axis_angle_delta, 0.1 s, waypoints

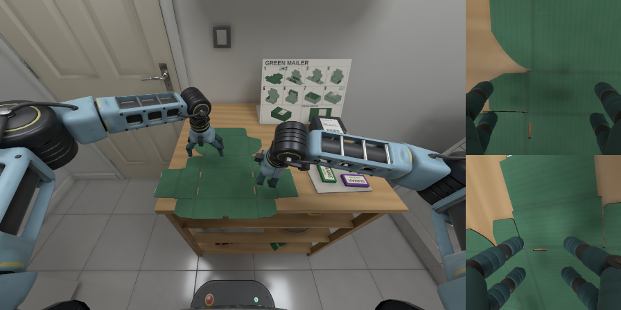R 452 -110 76, 36 4 -93, -91 21 -35, 40, tips 19 -28 132, 19 29 132, -19 28 131, -19 -28 131. L 564 103 66, 17 1 -98, 1 -100 -1, 104, tips 19 61 132, 19 -60 131, -19 -60 131, -19 61 131. Base. Head 0 47. Camera 134 0 502, 68 0 -73, 0 -100 0

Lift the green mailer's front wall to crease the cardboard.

right position: -2.4 2.0 0.2; rotation: -0.53 -0.09 0.85 10.6; thumb: 0.0 0.0 0.0; index: 0.0 0.0 0.0; middle: 0.0 0.1 0.0; ring: 0.0 -0.1 0.0
left position: 0.4 -3.2 0.5; rotation: -0.06 1.00 -0.06 7.7; gripper: 10.3; index: 0.0 0.0 0.0; middle: 0.0 -0.1 0.0; ring: 0.0 0.0 0.0
base: 0.0 0.0 0.0
head: 0.1 -0.1
